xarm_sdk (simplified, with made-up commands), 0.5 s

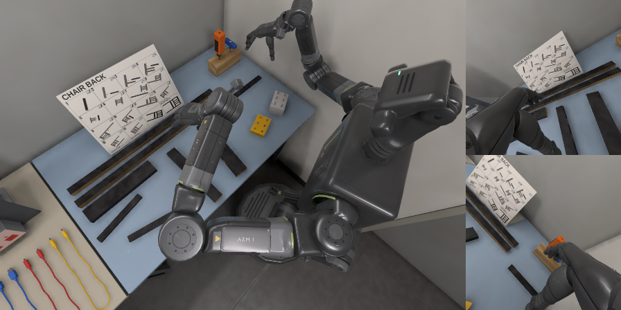R 468 -359 291, 0 1 -100, 100 0 0, 96, tips 15 -12 123, 21 106 124, 4 106 125, -13 107 122, -28 104 102. L 475 89 308, 0 1 -100, -100 0 0, 96, tips 15 12 123, 21 -106 124, 4 -106 125, -13 -107 122, -28 -104 102. Base. Camera 214 391 930, 16 -40 -90, -86 -50 7
right.set_servo_cartesian([468.3, -358.8, 290.8, -179.7, -0.3, 90.0])
right.set_gripper_position(850)
right.move_thumb(14.9, -12.0, 123.1)
right.move_index(21.1, 105.6, 124.2)
right.move_middle(3.9, 106.3, 125.3)
right.move_ring(-12.6, 106.7, 121.6)
right.move_little(-28.2, 104.3, 102.2)
left.set_servo_cartesian([475.4, 88.8, 307.9, 179.8, 0.4, -90.0])
left.set_gripper_position(850)
left.move_thumb(15.1, 12.0, 123.1)
left.move_index(21.1, -105.7, 124.2)
left.move_middle(4.0, -106.2, 125.3)
left.move_ring(-12.5, -106.9, 121.5)
left.move_little(-28.1, -104.4, 102.2)
base.move(0.0, 0.0, 0.0)

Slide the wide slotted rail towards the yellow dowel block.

right.set_servo_cartesian([466.5, -351.8, 293.9, -179.9, 0.0, 90.0])
left.set_servo_cartesian([473.6, 95.9, 308.2, 179.9, 0.0, -90.0])
base.move(-13.2, 107.7, -7.4)
